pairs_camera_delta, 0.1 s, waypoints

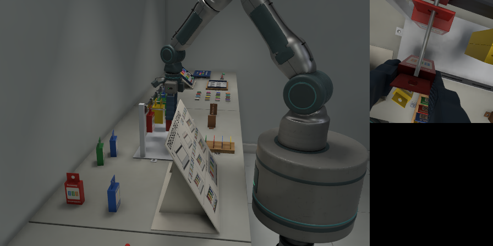R -52 -38 1407, -2 94 35, 12 -34 93, 49. Base. Camera 611, 1 -94 -34

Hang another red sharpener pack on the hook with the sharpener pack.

position x=-12 y=+4 z=+2 rotation rx=+0.0 ry=-0.3 rz=-0.8 grip=-9 | base forward=+0 left=+0 turn_left=+0.0
